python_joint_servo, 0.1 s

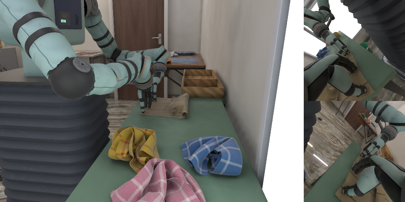R joints 42 27 -65 103 69 -63 6, 330 45 13, 0 2 -100, 10 99 2, 45, tips 12 10 105, 18 68 106, 3 69 105. L joints 12 39 -20 106 102 -96 -35, 347 197 14, 0 -1 -100, 5 100 -1, 46, tips 12 -10 105, 18 -68 105, 4 -69 105. Torso joints 311. Base. Camera 482 -786 297, -14 95 -29, 99 14 -1
right.servo_j([0.726, 0.474, -1.141, 1.804, 1.210, -1.104, 0.103])
right.gripper.move(0.045)
right.move_thumb(0.012, 0.010, 0.105)
right.move_index(0.018, 0.068, 0.106)
right.move_middle(0.003, 0.069, 0.105)
left.servo_j([0.209, 0.678, -0.352, 1.844, 1.789, -1.675, -0.618])
left.gripper.move(0.046)
left.move_thumb(0.012, -0.010, 0.105)
left.move_index(0.018, -0.068, 0.105)
left.move_middle(0.004, -0.069, 0.105)
torso.move(0.311)
base.move(0.000, 0.000, 0.000)

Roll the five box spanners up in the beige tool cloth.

right.servo_j([0.725, 0.471, -1.142, 1.799, 1.208, -1.101, 0.099])
right.gripper.move(0.046)
right.move_thumb(0.013, 0.010, 0.105)
right.move_index(0.017, 0.069, 0.106)
left.servo_j([0.208, 0.674, -0.354, 1.838, 1.784, -1.673, -0.624])
